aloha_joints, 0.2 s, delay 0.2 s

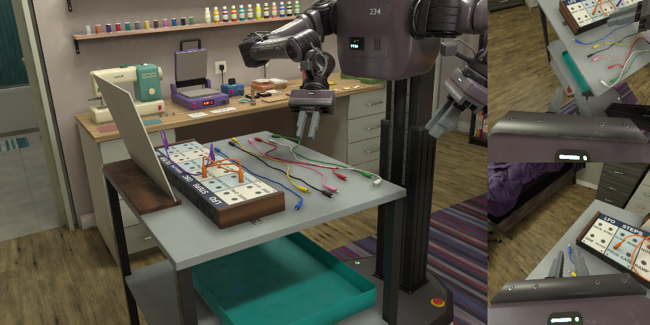R joints 74 11 -80 95 -57 -49 -60, 543 146 162, 64 37 -67, 50 -87 0, 19. L joints 100 95 -90 99 -76 26 -122, 449 430 207, 32 -45 -83, -69 -71 12, 22. Torso joints 784. Base. Camera 1323 943 491, -56 -76 -33, -79 61 -6
[1.742, 1.653, -1.572, 1.730, -1.329, 0.451, -2.138, 0.20, 1.289, 0.187, -1.401, 1.662, -0.988, -0.857, -1.041, 0.18, 0.784, 0.000, 0.000, 0.000]

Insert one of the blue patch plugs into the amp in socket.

[1.741, 1.653, -1.572, 1.729, -1.330, 0.451, -2.138, 0.20, 1.248, 0.168, -1.573, 1.540, -0.686, -0.820, -1.207, 0.18, 0.784, 0.000, 0.000, 0.000]
